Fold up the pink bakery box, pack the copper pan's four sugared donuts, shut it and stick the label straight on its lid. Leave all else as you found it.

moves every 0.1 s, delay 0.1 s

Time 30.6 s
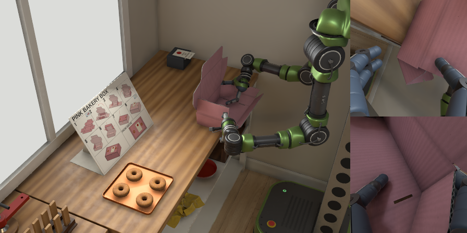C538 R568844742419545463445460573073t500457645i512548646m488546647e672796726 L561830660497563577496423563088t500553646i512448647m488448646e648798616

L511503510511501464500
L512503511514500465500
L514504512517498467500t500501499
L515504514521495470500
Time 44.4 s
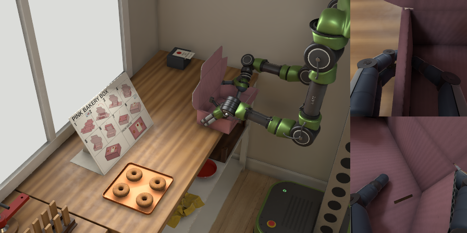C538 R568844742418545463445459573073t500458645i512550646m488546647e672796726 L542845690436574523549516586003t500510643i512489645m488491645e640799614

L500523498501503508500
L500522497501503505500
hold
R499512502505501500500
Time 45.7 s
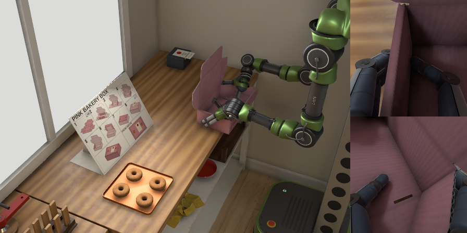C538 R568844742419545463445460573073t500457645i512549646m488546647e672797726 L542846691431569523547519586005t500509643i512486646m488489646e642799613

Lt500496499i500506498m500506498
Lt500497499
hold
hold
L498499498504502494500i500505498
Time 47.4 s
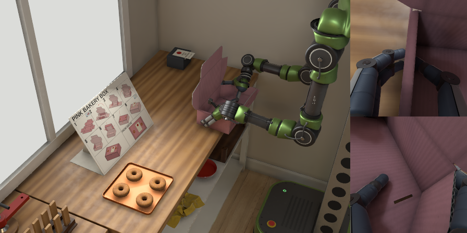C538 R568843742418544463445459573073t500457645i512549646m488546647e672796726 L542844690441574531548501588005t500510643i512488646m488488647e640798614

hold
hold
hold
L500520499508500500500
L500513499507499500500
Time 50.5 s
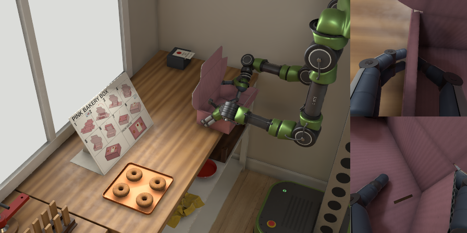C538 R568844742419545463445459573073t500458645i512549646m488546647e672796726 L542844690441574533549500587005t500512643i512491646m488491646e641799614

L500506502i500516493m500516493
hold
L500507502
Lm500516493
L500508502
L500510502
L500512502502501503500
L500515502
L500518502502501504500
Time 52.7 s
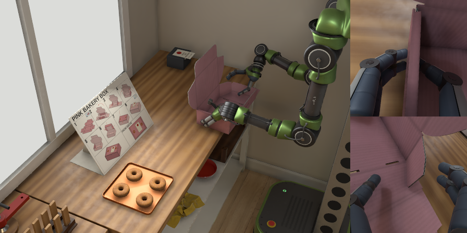C538 R587835760416548476453456576095t500443646i512556647m488555647e680798723 L541844689441574533549500587004t500513643i512492646m488492646e641799614

R536454476498510505500t500503500i500497500m500497500
R527461458494508501500t500504500m500497500
R520472443492505498500t500508500i500495500m500494500
R511486433491503497500t500502500i500499500m500499500
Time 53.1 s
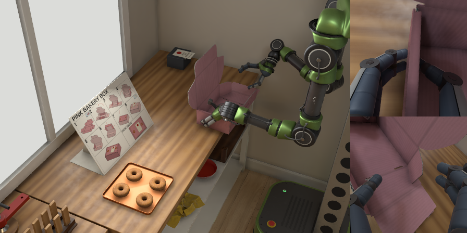C538 R599822752412544483462456581088t500447645i512553647m488552647e692799709 L541844689441574533549500587004t500513643i512492646m488492646e641799614

R504496429492503498500t500507500i500494500m500494500
R494505429494504500500t500499500i500498500m500499500
R487511430496504500500t500501500i500497500m500498500
R480516433497503501500t500499500
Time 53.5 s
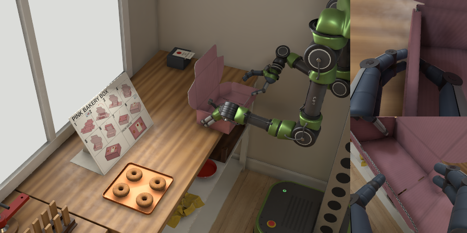C538 R600820729412545484465463586080t500452646i512549647m488548647e705796698 L541844689441574533549500587004t500513643i512492646m488492646e640799614

R476518435497502501500
R473518439
R471517443
R468516448
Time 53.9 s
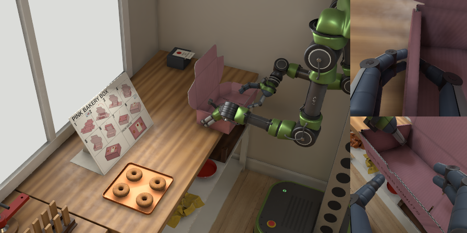C538 R592825709412544485468465588080t500451646i512548647m488548647e716794702 L541844689441574533549500587004t500513643i512492646m488492646e640799614

R465514452
R464512461
R466508471
R471505486 L500507501
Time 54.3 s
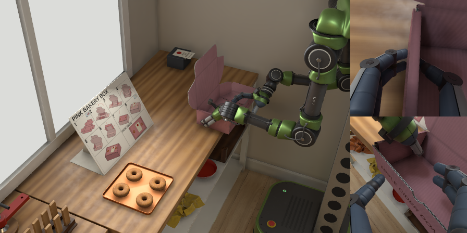C538 R581829694411544485468465588080t500451646i512548647m488548647e712796711 L541844689441574533549500587004t500513643i512492646m488492646e640799614

R478503497 L500506501
R484501504
R489501505
R492500504 L500508501
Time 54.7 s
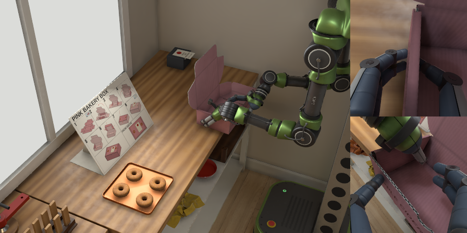C538 R574830692412544484467466588081t500450645i512548647m488548647e704797713 L541844689441574533549500587004t500513643i512492646m488492646e641799614

L500511501
L500514501502500503500
L500518501
Rt500503500 L500520501502501504500
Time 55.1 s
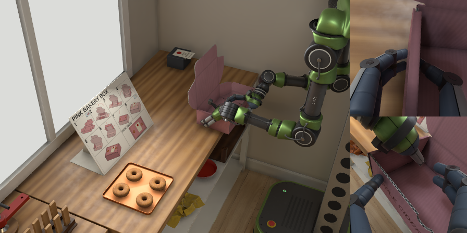C538 R573830693412544484467466588082t500449645i512548647m488548647e703798713 L541844690441573533549500587004t500513643i512492645m488492646e640799614

L500522501502501504500
hold
R498501500t500503501 L500521501
R504501499 L500516501502501503500
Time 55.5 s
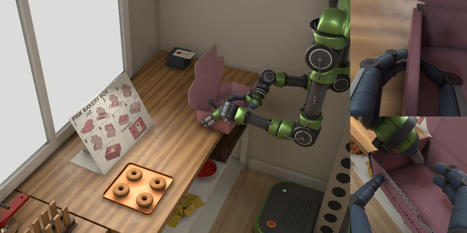C538 R574830693411544484467466588081t500450645i512548647m488548647e702797713 L541844689441574533549500587004t500513643i512492645m488492646e640798614

R511500498 L500511501
R517499500t500503500 L500506501502501502500
R518498502t500500499 L500502501501500502500
R514499503t500499500 L500501501
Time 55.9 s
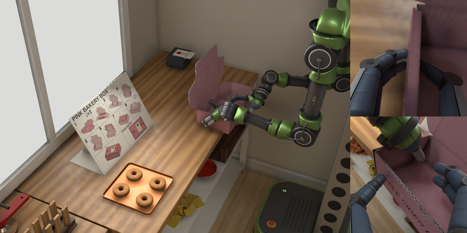C538 R577830693411544484468466588078t500453646i512548647m488548647e706797713 L541844689442575533549500587004t500513643i512492645m488492646e640799614

Rt500498500
hold
hold
hold
hold
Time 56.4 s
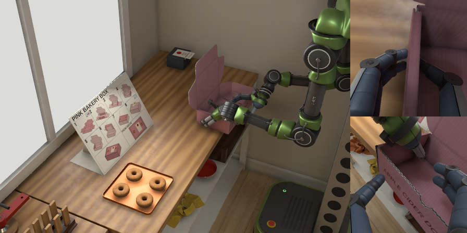C538 R580830693411544484468466588080t500451646i512548647m488548647e709796712 L541844690442574533549500587004t500513643i512492646m488492646e641799614

hold
hold
R500501501
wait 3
B500501500
B500510500
B500525500
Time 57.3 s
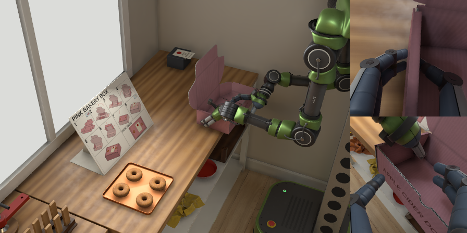C538 R580830693411544484468466588080t500451646i512548647m488548647e709796712 L541844689442574533549500587004t500513643i512492645m488492646e641799614

B500538500
R498500493 B500543500
B500539500
L501502499501501501500 B500525500
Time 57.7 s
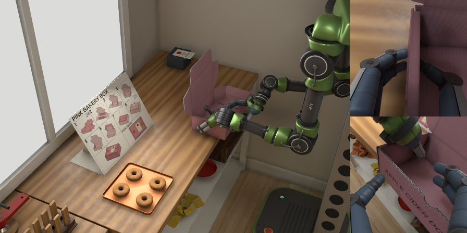C538 R572830678412544484467465588080t500451646i512548647m488548647e703796700 L534844675441574533549500587004t500514643i512492646m488493646e634799602

Lm500510495
hold
hold
hold
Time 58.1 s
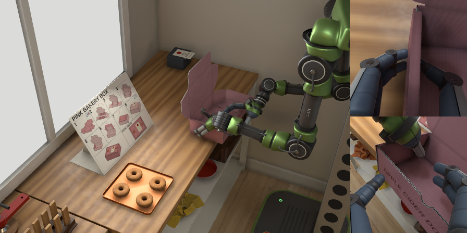C538 R571830676411544484468466588080t500451646i512548647m488548647e701796694 L533844672442574533549500587004t500514643i512492645m488492646e631799596

L499502497
hold
hold
hold
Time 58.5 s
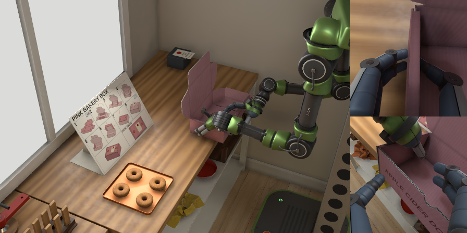C538 R571830675411544484468466588080t500451646i512548647m488548647e701796694 L532844672442574533550500587004t500514643i512492646m488493645e632799596

hold
hold
hold
hold
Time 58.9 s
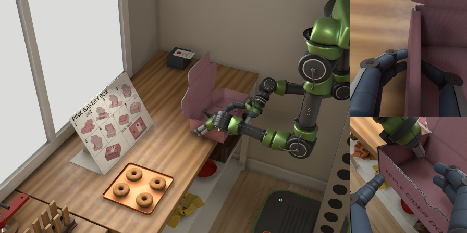C538 R571830676411544484468466588080t500451646i512548647m488548647e701796694 L532844672441574533549500587004t500514643i512492646m488493645e632799596

R511498519501499500500t500498500i500501500m500501500 L500500499500500501500t500485494i500513494m500512495
R522496539503498501500t500497500i500503500m500503500 L500501499501499501500t500480490i500517491m500516492
R530494555504497501500 L500502499t500479490i500518491m500517492
R533494560504497502500t500496500i500504500m500504500 L500503499501499502500t500479489
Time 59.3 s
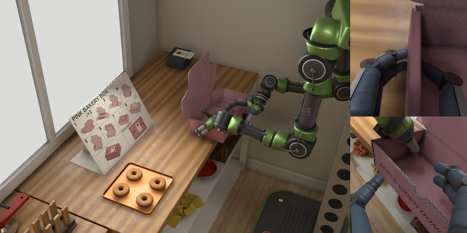C538 R575829683412544484466464587083t500449646i512550647m488550647e702796692 L532844672441574533549500587004t500513643i512492645m488493645e632799596

R533494562505498501500i500504500m500503500 L500504499501499503500
R534495562505498501500t500496500i500504500m500504500 L500505499
R533495562506499501500t500496500i500504500m500504500
R533496562506500501500t500496500i500504500m500505500
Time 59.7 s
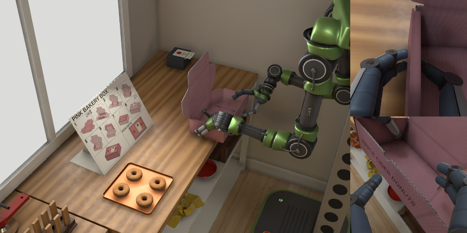C538 R586828703411543483464459584091t500445646i512554647m488554647e703795683 L532844672440573532548500588003t500513643i512493645m488493645e632799596

R531498561507500502500t500495500i500505500m500505500
R531501560507500502500t500495500i500505500m500504500
R529504557508499502500t500494500i500506500m500505500
R526507553508499502500m500505500
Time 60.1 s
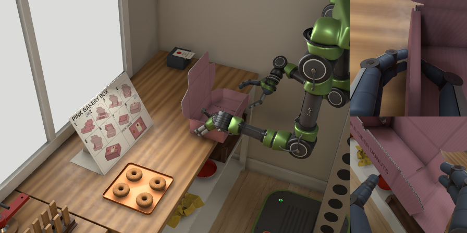C538 R596827722410542486465453581102t500440646i512559647m488559647e695796678 L532844672441574532548500588003t500513643i512492645m488493645e632799596

R517517545507498503500t500496500i500504500m500505500
R504526535506498502500
R484526523504499498500
R467520513501501493500
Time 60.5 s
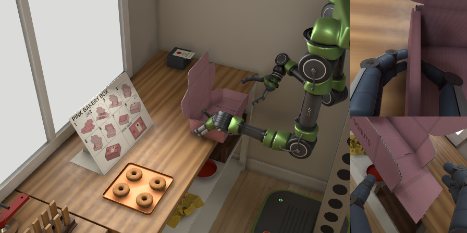C538 R601833737409540487465446576112t500435646i512564647m488564647e687797681 L532844672440574532548500588003t500513643i512492645m488493645e632799596

R455513509497504488500
R450510508493507485500
R449510505491508483500t500503501i500498501m500497501
R450511499490506483500t500506501i500496501m500496501
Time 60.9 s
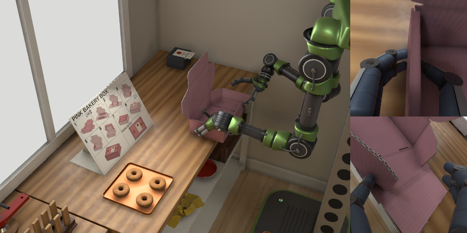C538 R587838740415551489462454580113t500434646i512564647m488564647e682799692 L532844671440574532548500588003t500513643i512492645m488493645e632799596

R456509490491500488500t500507501i500495501m500495501 L501505500502500502500
R463506482494494494500t500507501i500496500
R475502474498488502500t500507501i500495500m500495500
R485499468502484509500t500507500i500495500m500494500
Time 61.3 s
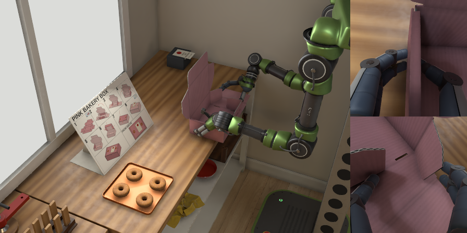C538 R573841737422560483456466583101t500441647i512559648m488560648e673798702 L532844671440574532547500588003t500513643i512492645m488493645e632799596

R490496464503479514500t500507500i500494500m500494500
R490496461503477516500t500507500i500493500m500493500
R487496460501477514500t500508500i500490500m500492500
R483498460500480510500t500507499i500491500m500492500
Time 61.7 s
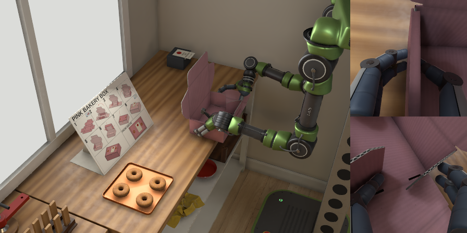C538 R569840726420550467444457571085t500450647i512554647m488552648e671798703 L532844671440574532547500588003t500513643i512492645m488493645e632799596

R481499463499486505500t500506499i500492500
R481500466499492500500t500503499 L501505500501500503500
R484500472499497498500t500497500i500501500m500502500
R487500479499499497500t500494500i500504500m500504499
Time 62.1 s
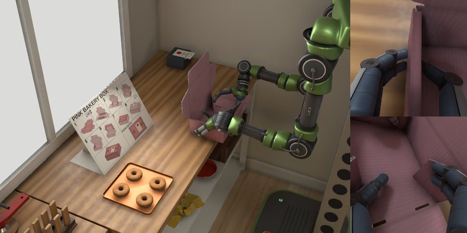C538 R563840714424545454436454561071t500457646i512546647m488546648e667797704 L532844672441573533548499588003t500513643i512493645m488493645e632799596

R492500487t500492500i500506500m500506499
Rt500493500i500505500
Rt500494500i500504500m500505500
hold
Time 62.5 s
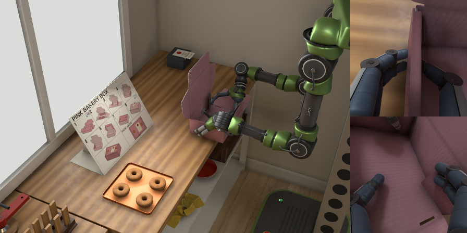C538 R560840710425547453435456562084t500449646i512551647m488550647e665797704 L532844671441574533548500588003t500513643i512493645m488493645e632799596

Ri500502500m500504500
Rt500498499i500502499
hold
Rt500498499
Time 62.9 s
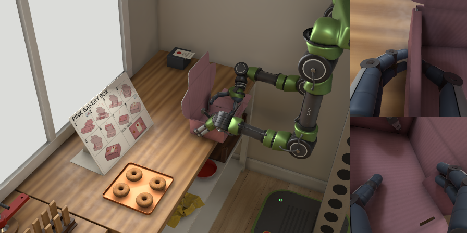C538 R560840710425546453435456562089t500446646i512553647m488552647e665797704 L532844671441574533548500588003t500513643i512493645m488493645e632799596

R500499500i500501500
hold
hold
R512497518501502503500t500504500i500496500m500498499
R524496537502504505500t500508500i500492500m500495500
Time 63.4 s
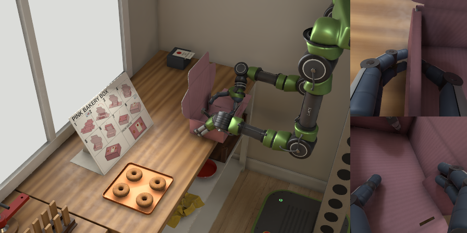C538 R560840710425547453435456562091t500445645i512555647m488552647e665797704 L532844671441574533548500588003t500513643i512493645m488493645e632799596

R536495551503506507500t500513500i500489500m500491500
R541496555503508508500t500513500i500490500m500490500
R544496554503510509500t500505500i500496500m500495500
R547496551502512510500t500499500i500500501m500499500
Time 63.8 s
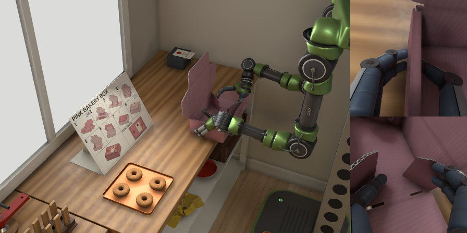C538 R569838724419542459441450564071t500457645i512544647m488545647e670798703 L532844671441573533548500588003t500513643i512493645m488493645e632799596

R553496545502514511500t500496500i500503500m500503500
R558496537502515513500t500496500i500502500
R564497526502516514500t500493500i500505500m500506500
R566500518503516515500t500495500i500503500m500504500
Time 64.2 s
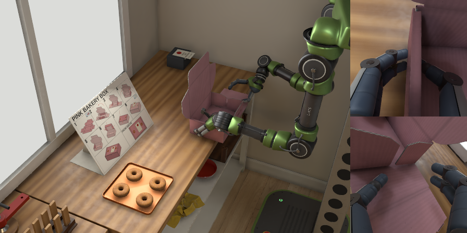C538 R586837739410533472457443570072t500456645i512545647m488544647e678799697 L532844671441574533548500588003t500513643i512493645m488493645e632799596

R565507513503514516500
R559515513503512516500
R546524516503510515500
R531530520504508513500
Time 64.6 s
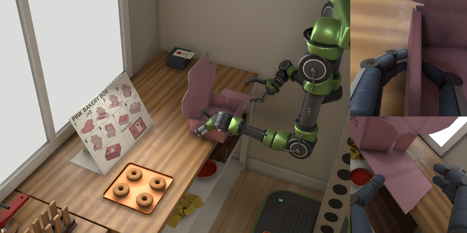C538 R607838745402517488480435573080t500451646i512548647m488548647e683798685 L532844671441573533548500588003t500513643i512493645m488493645e632799596

R511528524503505510500
R493521525502503506500
R477510524
R471499520i500501500
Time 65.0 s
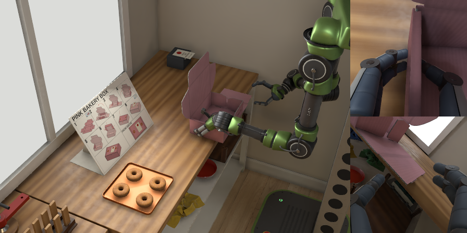C538 R613847753400504495494431572080t500451646i512548647m488548647e680798690 L532844671441573533548500588003t500513643i512493645m488493645e632799596

R475479514499501500500t500504500i500498500m500497500
R483461508497501501500t500502500m500498500
R485450502494502502500t500504500m500497500
R482446498490502502500t500499500m500500499
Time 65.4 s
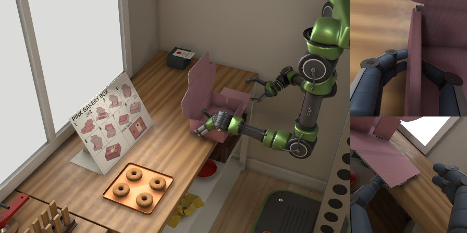C538 R605842759400503496495431573077t500453645i512547647m488547647e680799695 L532844671441574533548500588003t500513643i512493645m488493645e632799596

R475448493486502501500m500501500
R470451489483501500500i500501500
R468455482482500499500
R468459474482499498500
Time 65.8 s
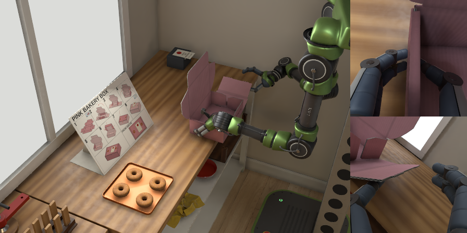C538 R598825757400502498497442581078t500452645i512546647m488547647e681799693 L532844671441574533548499588003t500513643i512492645m488493645e632799596

R467465466482498495500
R467471461481498492500
R466480456479499488500
R467489453478501485500
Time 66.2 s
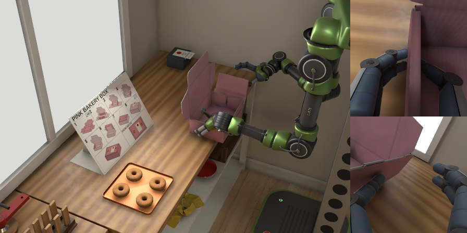C538 R587813748400507496494460591078t500452645i512547647m488547647e682798691 L532844671441573533548499588003t500513643i512492645m488493645e632799596

R470499451477506481500t500504500i500498500m500497500
R474506451478510479500t500510500i500493500m500493500
R480514454480515477500t500518498i500487499m500486499
R485520460482518477500t500522496i500481498m500481498
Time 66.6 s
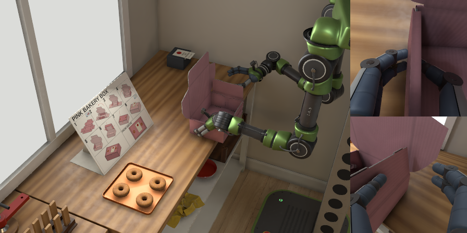C538 R576812733403525497493485599072t500456645i512545647m488545647e687798688 L532844671440573532548500588003t500513643i512492645m488493645e632799596

R490527467484519478500t500493501i500502500m500502500
R493532473486520479500t500486502i500504500m500505500
R495533480488519479500t500480503i500507501m500508501
R496533485490518479500t500489501i500499500m500500501
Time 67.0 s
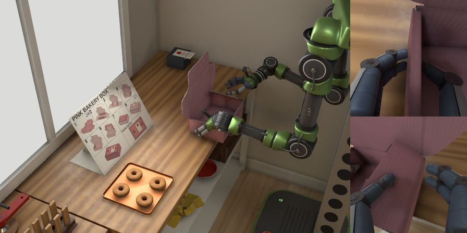C538 R572820722413549509513504599055t500465645i512538647m488537646e694797686 L532844671440573532548500588003t500513643i512492645m488493645e632799596

R495531492493516479500i500499500m500498500
R493529498496514479500t500501500i500496500m500496500
R489526504500511479500t500503500m500496500
R486523508503508479500t500508500i500499500m500499500
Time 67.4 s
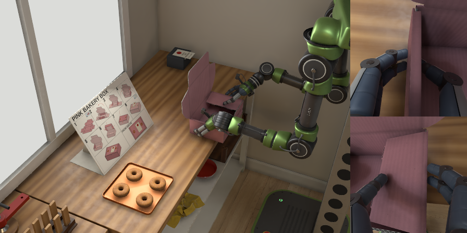C538 R571831719430569519533508594065t500455646i512538647m488538647e694797689 L532844671440573532548500588003t500513643i512492645m488493645e632799596

R484519511504507481500t500504499i500496499m500497499
R484515512503507484500t500514498i500488498m500489498
R484513513501508487500m500489498
R484513512501508489500t500509499m500492499
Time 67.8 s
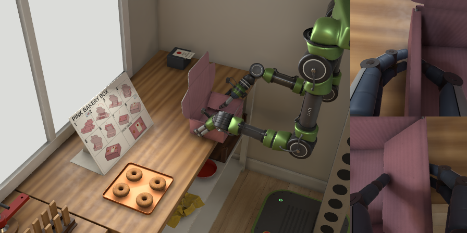C538 R567838722448582526541497591055t500461645i512534646m488533646e684799694 L532844671440573532548500588003t500513643i512493645m488493645e632799596

R486513510505506490500t500508499i500491499m500491499
R489513508509503491500t500507499i500491499m500491499
R494511506509501495500t500508499i500491499m500491499
R498508504506500499500t500508499i500490499m500491499
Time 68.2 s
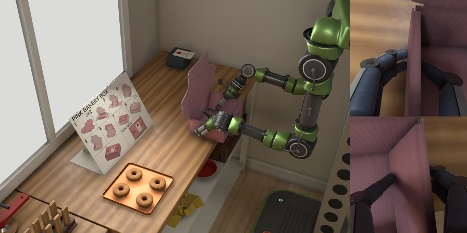C538 R562843726461586533547488587037t500471644i512525645m488525645e675798697 L532844671440573532547500588003t500513643i512492645m488493645e632799596

R501505504500500503500t500508499i500489499m500490499
R502502503495500506500t500508498i500489498m500490498
R503501504490500508500t500509498i500488497m500489498
R503500504487500509500t500510497i500488497m500489497
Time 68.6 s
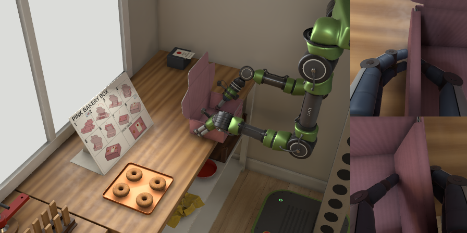C538 R562844727460585536547486587026t500477643i512520645m488519645e675799697 L532844671440573532547500588003t500513643i512492645m488493645e632799596

R503499505486500509500t500512497m500489497
R503499505486500510500t500513496i500489497m500489497
R503499504487500510500t500514496m500489497
R503498504489500510500t500516495m500489497
